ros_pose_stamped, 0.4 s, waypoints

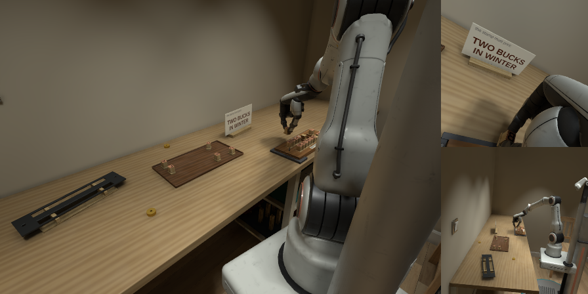R 507 -386 891, 3 0 -100, 99 -15 2, 4, tips 22 48 176, 23 82 177, 9 64 89, -14 61 79, -31 59 72. Base. Camera -101 355 1264, 75 -48 -46, -54 -84 -2
pose: {position: {x: 0.5073, y: -0.3862, z: 0.8906}, orientation: {x: 0.757, y: 0.653, z: 0.011, w: 0.007}}
gripper: {position: 0.0036}
thumb: {thumb_x: 0.0217, thumb_y: 0.0483, thumb_z: 0.1756}
index: {index_x: 0.0226, index_y: 0.0824, index_z: 0.1770}
middle: {middle_x: 0.0091, middle_y: 0.0640, middle_z: 0.0893}
ring: {ring_x: -0.0142, ring_y: 0.0611, ring_z: 0.0793}
little: {little_x: -0.0314, little_y: 0.0594, little_z: 0.0722}
base: {forward: 0.0000, left: 0.0000, turn_left: 0.000}

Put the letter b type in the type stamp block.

pose: {position: {x: 0.4841, y: -0.4456, z: 0.8834}, orientation: {x: 0.670, y: 0.742, z: 0.010, w: 0.006}}
gripper: {position: 0.0000}
thumb: {thumb_x: 0.0238, thumb_y: 0.0683, thumb_z: 0.1687}
index: {index_x: 0.0253, index_y: 0.0641, index_z: 0.1702}
middle: {middle_x: 0.0090, middle_y: 0.0638, middle_z: 0.0894}
ring: {ring_x: -0.0147, ring_y: 0.0611, ring_z: 0.0791}
little: {little_x: -0.0305, little_y: 0.0587, little_z: 0.0725}
base: {forward: -0.0001, left: 0.0000, turn_left: 0.000}
